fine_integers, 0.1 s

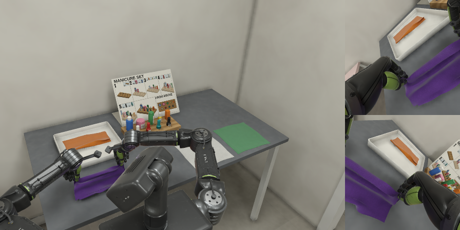R 572 -104 68, -2 0 -100, 100 8 -2, 0, tips 14 38 125, 21 52 125, 4 51 127, -13 46 122, -28 49 109. L 565 104 71, 0 0 -100, -100 5 0, 0, tips 13 -39 124, 22 -50 126, 3 -50 126, -13 -47 122, -27 -49 110. Base. Camera -419 247 967, 72 -46 -51, -52 -85 5
57190,-10427,6806,-21208,-23016,192,0,1410,3833,12487,2148,5240,12546,409,5095,12705,-1267,4650,12198,-2787,4906,10943,56457,10428,7069,-21671,22697,-34,0,1273,-3947,12441,2196,-5018,12562,285,-5024,12581,-1278,-4682,12162,-2716,-4902,10955,0,0,0

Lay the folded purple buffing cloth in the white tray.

56069,-10357,9157,-21195,-23099,241,0,1760,6094,11597,2044,4154,12092,471,4209,12234,-1267,4643,12198,-2769,4959,10939,55524,10531,9463,-21737,22645,-2,0,1727,-6096,11579,1953,-3651,11993,426,-4438,12260,-1267,-4733,12189,-2706,-4899,10955,20,-7,0
